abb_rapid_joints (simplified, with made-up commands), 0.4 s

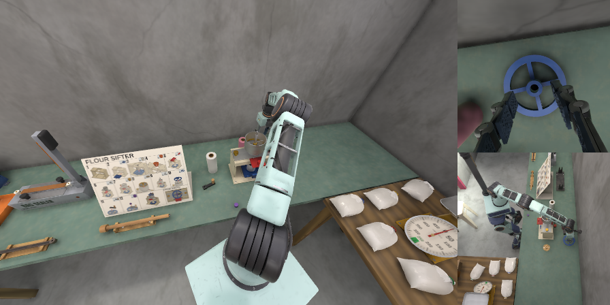R joints 55 68 23 51 -19 56 -26, 538 -490 72, 16 -3 -99, -21 -98 0, 52. Torso joints 371. Base. Camera -12 93 727, 59 -36 -73, -52 -85 0
MoveAbsJ [55.5,67.8,22.6,51.5,-18.7,56.0,-26.0], v10, fine, tool0;
g_MoveTo 52.1;
Set_torso [371.0];
Set_base [0.0,0.0,0.0];

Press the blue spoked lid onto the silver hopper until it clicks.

MoveAbsJ [54.7,71.1,21.7,50.1,-18.8,53.9,-25.1], v100, fine, tool0;
